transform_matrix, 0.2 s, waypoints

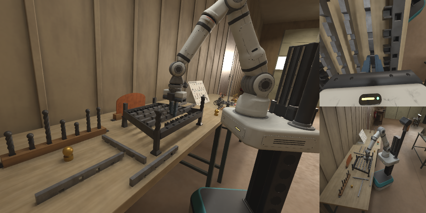R 469 28 99, 0 0 -100, -80 60 0, 12. Base. Camera 547 759 329, -1 -97 -26, -100 -1 7
matrix: -0.600 -0.800 -0.002 0.469 -0.800 0.600 -0.001 0.028 0.002 0.001 -1.000 0.099; gripper: 0.012
base: 0.000 0.000 0.000

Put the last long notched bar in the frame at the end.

matrix: -0.601 -0.799 -0.003 0.469 -0.799 0.601 -0.003 0.028 0.004 0.001 -1.000 0.096; gripper: 0.000
